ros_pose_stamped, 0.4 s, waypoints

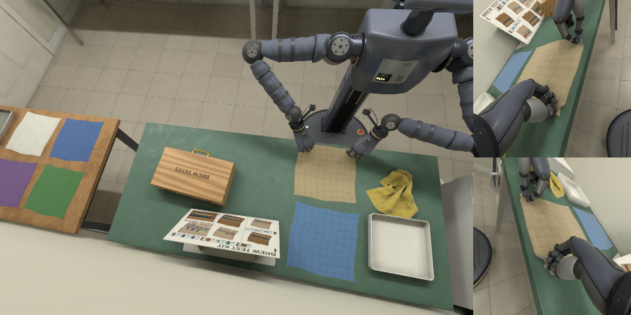R 332 -274 814, 0 0 -100, 72 69 0, 0, tips 18 51 122, 24 59 124, 7 50 124, -10 40 63, -21 39 57. L 332 -42 814, 0 -1 -100, -72 70 0, 0, tips 16 -48 123, 23 -64 125, 6 -54 125, -10 -40 65, -21 -39 59. Base. Camera 843 -423 1960, -33 -15 -93, -16 98 -10
right_pose: {position: {x: 0.3321, y: -0.2737, z: 0.8138}, orientation: {x: 0.392, y: 0.920, z: 0.002, w: 0.001}}
right_gripper: {position: 0.0000}
right_thumb: {thumb_x: 0.0179, thumb_y: 0.0512, thumb_z: 0.1219}
right_index: {index_x: 0.0239, index_y: 0.0592, index_z: 0.1243}
right_middle: {middle_x: 0.0075, middle_y: 0.0504, middle_z: 0.1239}
right_ring: {ring_x: -0.0098, ring_y: 0.0403, ring_z: 0.0633}
right_little: {little_x: -0.0212, little_y: 0.0391, little_z: 0.0568}
left_pose: {position: {x: 0.3315, y: -0.0417, z: 0.8143}, orientation: {x: 0.389, y: -0.921, z: 0.002, w: 0.001}}
left_gripper: {position: 0.0000}
left_thumb: {thumb_x: 0.0161, thumb_y: -0.0483, thumb_z: 0.1231}
left_index: {index_x: 0.0233, index_y: -0.0641, index_z: 0.1247}
left_middle: {middle_x: 0.0059, middle_y: -0.0537, middle_z: 0.1248}
left_ring: {ring_x: -0.0098, ring_y: -0.0402, ring_z: 0.0652}
left_little: {little_x: -0.0212, little_y: -0.0393, little_z: 0.0593}
base: {forward: 0.0000, left: 0.0000, turn_left: 0.000}

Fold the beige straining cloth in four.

right_pose: {position: {x: 0.3325, y: -0.2739, z: 0.8120}, orientation: {x: 0.392, y: 0.920, z: 0.001, w: 0.001}}
right_thumb: {thumb_x: 0.0184, thumb_y: 0.0712, thumb_z: 0.1110}
right_index: {index_x: 0.0219, index_y: 0.0491, index_z: 0.1201}
right_middle: {middle_x: 0.0049, middle_y: 0.0410, middle_z: 0.1185}
right_ring: {ring_x: -0.0097, ring_y: 0.0402, ring_z: 0.0584}
right_little: {little_x: -0.0204, little_y: 0.0401, little_z: 0.0532}
left_pose: {position: {x: 0.3316, y: -0.0416, z: 0.8118}, orientation: {x: 0.389, y: -0.921, z: 0.002, w: 0.001}}
left_thumb: {thumb_x: 0.0166, thumb_y: -0.0574, thumb_z: 0.1182}
left_index: {index_x: 0.0228, index_y: -0.0574, index_z: 0.1231}
left_middle: {middle_x: 0.0057, middle_y: -0.0463, middle_z: 0.1218}
left_ring: {ring_x: -0.0097, ring_y: -0.0401, ring_z: 0.0632}
left_little: {little_x: -0.0204, little_y: -0.0393, little_z: 0.0577}
